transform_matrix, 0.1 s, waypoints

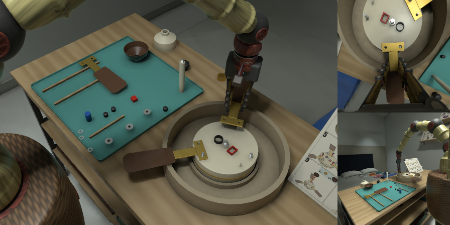R 726 -96 115, 0 0 -100, -57 82 0, 27. Base. Camera 135 -542 868, 40 54 -74, 79 -61 -1
matrix: -0.823 -0.568 0.002 0.726 -0.568 0.823 0.001 -0.096 -0.002 0.000 -1.000 0.115; gripper: 0.027
base: 0.000 0.000 0.000

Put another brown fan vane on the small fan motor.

matrix: -0.824 -0.567 0.003 0.726 -0.567 0.824 0.002 -0.096 -0.003 0.000 -1.000 0.115; gripper: 0.001
